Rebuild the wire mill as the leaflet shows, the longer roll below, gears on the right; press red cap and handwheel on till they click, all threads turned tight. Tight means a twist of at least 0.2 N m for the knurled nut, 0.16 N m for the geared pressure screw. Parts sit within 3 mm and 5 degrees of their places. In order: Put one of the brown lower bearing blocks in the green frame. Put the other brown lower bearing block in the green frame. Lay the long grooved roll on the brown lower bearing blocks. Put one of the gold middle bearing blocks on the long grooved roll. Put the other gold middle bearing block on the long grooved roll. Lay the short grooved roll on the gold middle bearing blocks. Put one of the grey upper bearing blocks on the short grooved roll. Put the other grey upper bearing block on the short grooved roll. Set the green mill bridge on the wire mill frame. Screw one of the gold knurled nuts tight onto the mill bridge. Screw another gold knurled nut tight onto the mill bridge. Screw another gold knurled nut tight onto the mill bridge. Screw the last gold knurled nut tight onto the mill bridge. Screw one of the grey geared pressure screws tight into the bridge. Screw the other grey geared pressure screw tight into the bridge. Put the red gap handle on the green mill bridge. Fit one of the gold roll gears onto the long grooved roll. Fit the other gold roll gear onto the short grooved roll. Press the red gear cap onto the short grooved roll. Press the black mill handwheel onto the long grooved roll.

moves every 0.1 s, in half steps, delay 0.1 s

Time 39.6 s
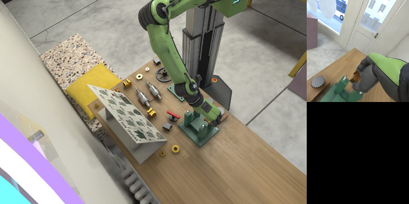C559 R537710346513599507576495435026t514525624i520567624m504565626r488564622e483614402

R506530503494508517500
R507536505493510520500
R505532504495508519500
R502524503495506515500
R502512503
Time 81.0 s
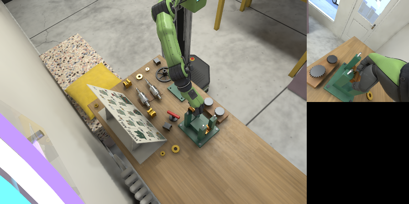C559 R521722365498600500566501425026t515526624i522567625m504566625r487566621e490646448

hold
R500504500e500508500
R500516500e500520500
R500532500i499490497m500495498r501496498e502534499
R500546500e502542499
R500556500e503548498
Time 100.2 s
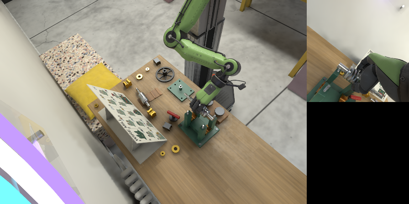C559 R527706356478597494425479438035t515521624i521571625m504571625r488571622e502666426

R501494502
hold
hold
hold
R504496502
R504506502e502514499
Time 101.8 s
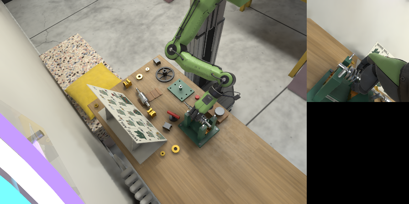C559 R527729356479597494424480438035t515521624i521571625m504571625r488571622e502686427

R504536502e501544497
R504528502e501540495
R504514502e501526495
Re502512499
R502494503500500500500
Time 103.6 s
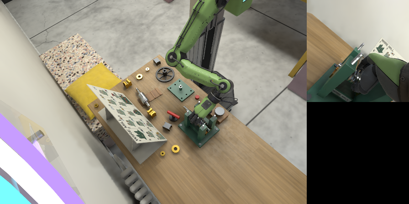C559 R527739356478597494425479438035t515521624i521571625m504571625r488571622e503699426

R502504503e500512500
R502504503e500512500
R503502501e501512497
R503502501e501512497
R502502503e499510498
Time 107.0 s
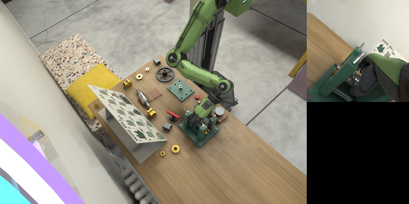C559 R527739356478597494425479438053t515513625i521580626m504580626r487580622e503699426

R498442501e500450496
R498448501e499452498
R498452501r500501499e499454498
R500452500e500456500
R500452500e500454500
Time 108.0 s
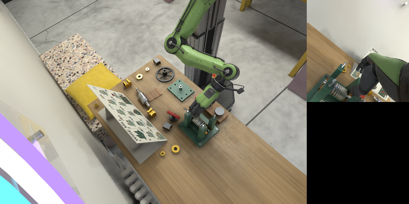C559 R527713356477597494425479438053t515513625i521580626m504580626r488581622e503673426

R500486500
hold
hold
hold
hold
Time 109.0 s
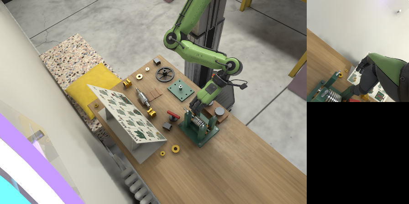C559 R526703352475597492426475438044t515518625i521576626m504578625r488578622e503666423

R461522405498510492500m500501501
R468534417499512487500
R477542428502514483500
R483554443504510484500
R485566453506502487500
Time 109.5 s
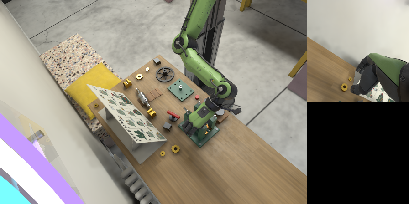C559 R517709328483598493418482445046t515516625i521577626m504577626r488578622e514666413

R478582466508492491500
R473590477508484493500
R477574488504484495500
R486548496502488499500
R493522500500492500500
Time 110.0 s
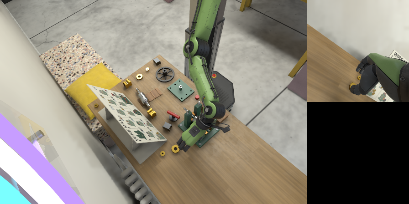C559 R512729320491600500421493439046t515516625i521577626m504577626r488578622e524667408

R498508501
R501502502500500500500
hold
hold
B494500500
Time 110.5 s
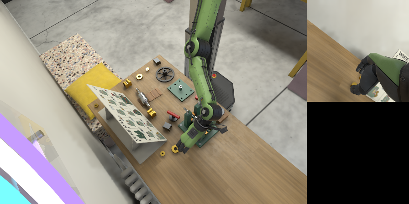C559 R511732320492600500423493436046t515516625i521577626m504577626r488578622e525667408

B483500500
B471500500
B460500500
B451500500
B443500501
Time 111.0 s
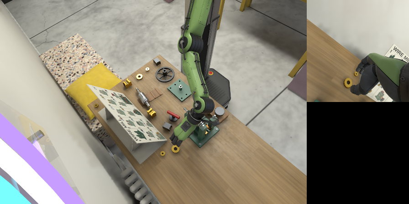C559 R503732331491600500423493436046t515516625i521577626m504577626r488578622e518667417

B438500501
B434500501
B434500501
B436500501
B440500501
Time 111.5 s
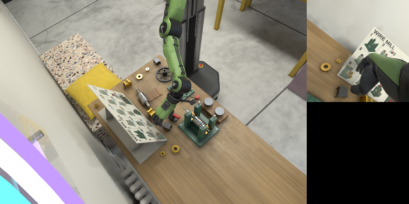C559 R482732357492600500423493436046t515516625i521577626m504577626r488578622e497667442

B446500501
B454500501
B464500500
B475500500
B487500500
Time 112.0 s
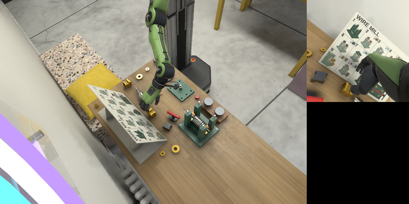C559 R466732376492600499423493436046t515516625i521577626m504577626r488578622e480667463

hold
hold
hold
hold
hold
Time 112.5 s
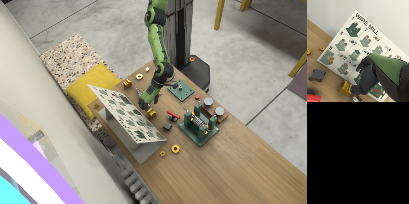C559 R466732377492600500423493436046t515516625i521577626m504577626r488578622e478667466

R499500503
R502512499e500512500
R502530499e500530500
R502542499e500542500
R500542500e500542500
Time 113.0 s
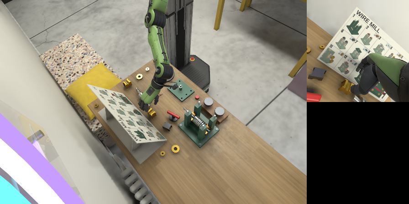C559 R465738378492600500423493436046t515516625i521577626m504577626r488578622e478672466

R500532500e500534500
R500516500e500518500
hold
hold
hold
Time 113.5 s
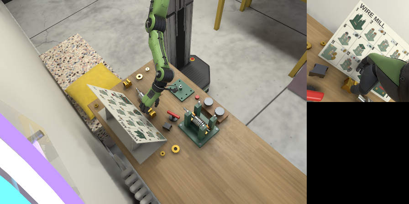C559 R465742377492600500423493436046t515516625i521577626m504577626r488578622e478677466

hold
R500516500501500497500t500501500i500498500m500499500r500499500
R498530501500500496500
R501540502500498496500i500499500
R500542500500498493500
R498538501500498493500
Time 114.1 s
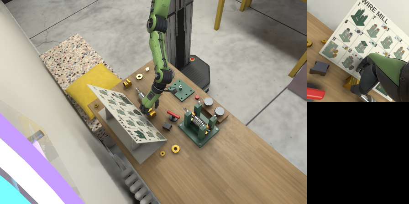C559 R465747378494600500424496436044t515517625i521576626m504576626r488577622e481677465

R498534501499498494500
R500524500500498496500
R500514500501498497500
hold
hold
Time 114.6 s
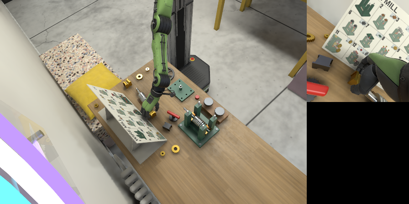C559 R465755378499600500425500434044t515517625i521576626m504576626r488577622e486675461

hold
hold
hold
R497500499
hold
hold
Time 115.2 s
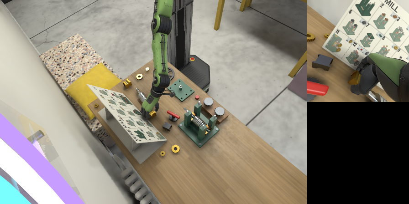C559 R465756378499600500425500434044t515517625i521576626m504576626r488577622e486675461

hold
Rt500509500i500491500m500491500r500491500
Rt500503500i500498500m500499500r500493500
Rt500510498i500494499m500497499r500493500
Rt499504500i500494500m500494500r500495500
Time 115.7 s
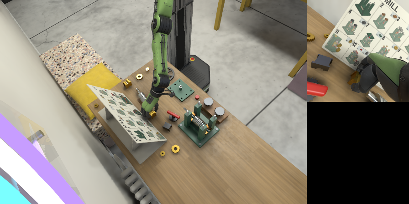C559 R465755378500600500425500434034t516523624i521571625m504573626r488570622e486675461

Ri500495500m500495500r500495500
Rt500497501i500501500m500495500r500499499
R500500500t500506499i500497499m500499499r500498499
Rt501515496i500492498m500497499r500497499
Rt502524493i500487497m500496498
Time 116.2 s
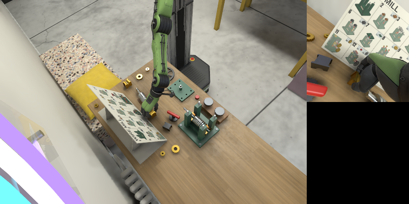C559 R465755377500600500425500434028t515525625i521567625m504568625r487567622e486675461

Rt502523493m500495498
Rt502523493i499486496m500494498r500497499
hold
Rm500494498
hold
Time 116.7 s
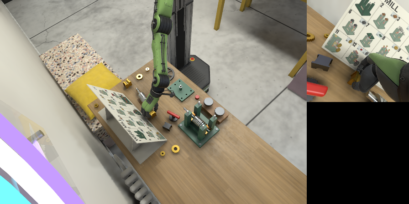C559 R465756377500600500425500434026t515526624i520567625m504567625r487566622e486675461

hold
R500488500499502503500
R499474498500502504500
R499452498499502510500
R502436499495500512500
R507442496487488510500
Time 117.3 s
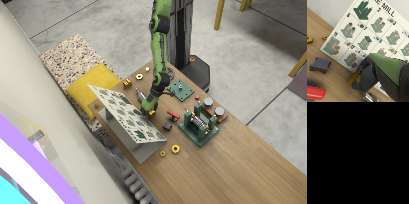C559 R464751377496600500424497435026t516526624i520567625m504567625r487566622e482677464

R510454494479476508500
R519468496475466505500
R523474500473460502500
R526474506474456499500
R528470512477454500500t500523492
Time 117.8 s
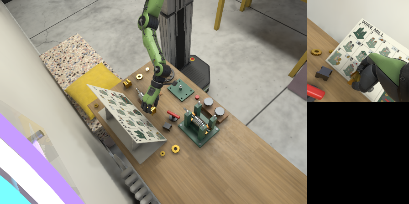C559 R467739376492598480441479422026t516526624i520567625m504567625r487566621e466679475

R525468515480454498500
R524466518484454496500
R525460520486452496500
R525456520492450498500
R526454522495450499500
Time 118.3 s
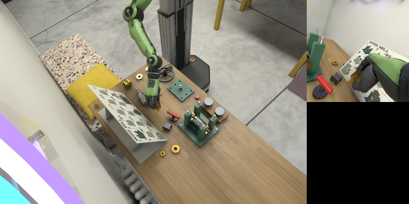C559 R474730378506592462478465409025t515527624i520567625m504567625r487566621e447668482

R527454523500450500500
R530452524505450501500
R534452522509452504500
R536452518513452506500
R538454517514454508500
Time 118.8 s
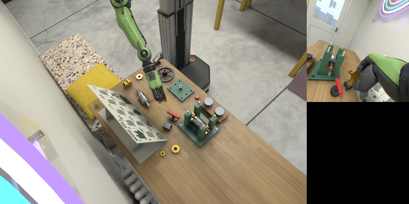C559 R483719384522593471521466408025t515527624i520567625m504567625r487566621e438644477

R539454515518456511500
R540456514520456514500
R544458512522458517500
R544460509522460517500
R537470508520470514500
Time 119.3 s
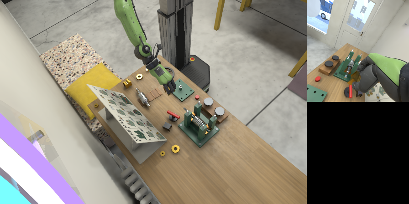C559 R495707390517598499563488423025t515527624i520567625m504567625r487566622e452615459

R527480507512482509500
R514490504505490504500
R503494501
R497496499500500500500
hold
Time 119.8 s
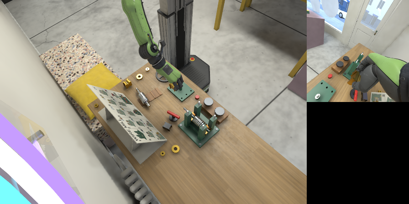C559 R499704392511599509573498432025t515527624i520567625m504567625r487566622e458611455

B501500500
B507500500
B519500500
B532500500
Rt500522493r501498500 B544500500
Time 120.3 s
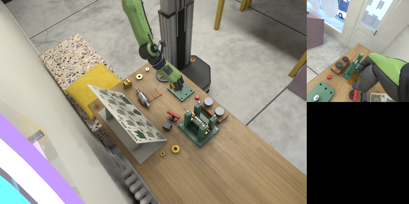C559 R501703390512599508573497432025t515527624i520567625m504567625r487566622e460611453

B554500500
B560500500
B563500500
B563500500
B560500500
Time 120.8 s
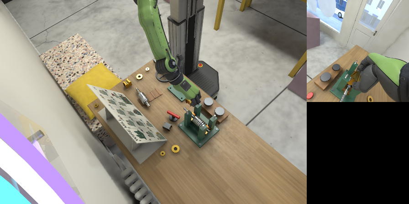C559 R520704367511599509573498432025t515527624i520567625m504567625r488567622e478611431

B553500500
B543500500
B532500500
B519500500
hold
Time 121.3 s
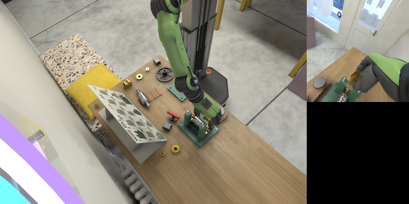C559 R537704346511599509573498432025t515527624i520567625m504567625r488567622e495611410

hold
hold
hold
R503500498
hold
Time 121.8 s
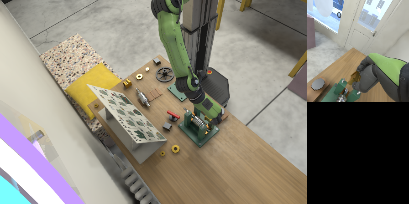C559 R537703346511599508573497432025t515527624i520567625m504567625r488567622e495611409

hold
hold
hold
hold
hold
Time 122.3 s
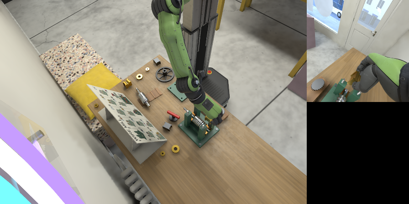C559 R537704346511599509573498432025t515527624i520567625m504567625r488567622e496611409

R501502502
R501504502e500506500
Re500508500
hold
hold
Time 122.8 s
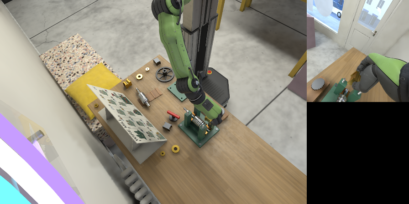C559 R537705346511599509573498432025t515527624i520567625m504567625r488567622e495612409

hold
R501504502499502503500
R503510501496504505500
R503518501492506507500
R504524502492508509500
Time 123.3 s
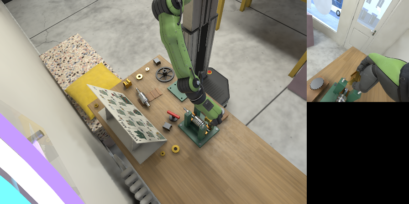C559 R537706345509599506572498430025t515527624i520567625m504567625r488567622e496612409

R503526505490508510500
R503522505490508510500
R502518503492508509500
R502510503494506506500
R501504502
